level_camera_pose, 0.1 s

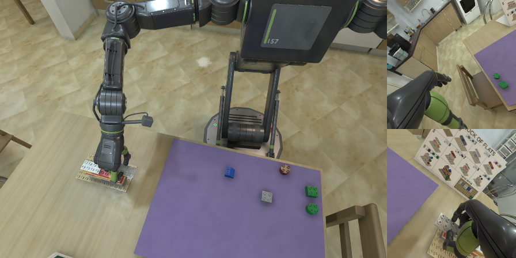R -223 641 255, 3 100 -3, -24 -2 -97, 11, tips 18 29 107, 18 65 108, 6 45 63, -11 43 56, -22 42 51. L 546 433 241, 0 100 0, 11 0 99, 96, tips 15 12 123, 21 -106 124, 4 -106 125, -13 -107 122, -28 -104 102. Base. Camera 738, -1 85 53, 100 1 0
R444660314503600497476498403011t500500500i500500500m500500500r500500500l500500500 L637608310500600500511500599096t500500500i500500500m500500500r500500500l500500500 B500500500

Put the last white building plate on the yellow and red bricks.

R434659314503600497477498403000t501511495i502490496l501499500
